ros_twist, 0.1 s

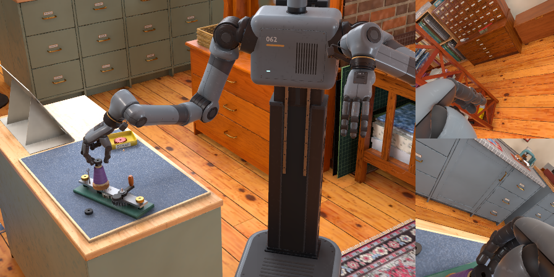R 440 -595 156, -1 -1 -100, 36 -93 1, 28, tips 17 21 124, 25 67 124, 6 66 124, -14 43 56. L 557 216 431, 0 1 -100, -100 1 0, 96, tips 17 13 122, 29 -106 123, 6 -107 125, -18 -107 121. Base. Camera 1976 253 1094, -85 -26 -45, -27 96 -3

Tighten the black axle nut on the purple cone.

right_twist: {linear: {x: 0.002, y: -0.003, z: 0.002}, angular: {x: -0.03, y: 0.03, z: 2.17}}
right_gripper: {position: 0.029}
right_thumb: {thumb_x: 0.000, thumb_y: 0.000, thumb_z: 0.000}
right_index: {index_x: 0.000, index_y: 0.000, index_z: 0.000}
right_middle: {middle_x: 0.000, middle_y: 0.000, middle_z: 0.000}
right_ring: {ring_x: 0.000, ring_y: 0.000, ring_z: 0.000}
left_twist: {linear: {x: 0.000, y: 0.000, z: 0.000}, angular: {x: 0.00, y: 0.00, z: 0.00}}
left_gripper: {position: 0.096}
left_thumb: {thumb_x: 0.000, thumb_y: 0.000, thumb_z: 0.000}
left_index: {index_x: 0.000, index_y: 0.000, index_z: 0.000}
left_middle: {middle_x: 0.000, middle_y: 0.000, middle_z: 0.000}
left_ring: {ring_x: 0.000, ring_y: 0.000, ring_z: 0.000}
cmd_vel: {linear: {x: 0.000, y: 0.000}, angular: {z: 0.00}}
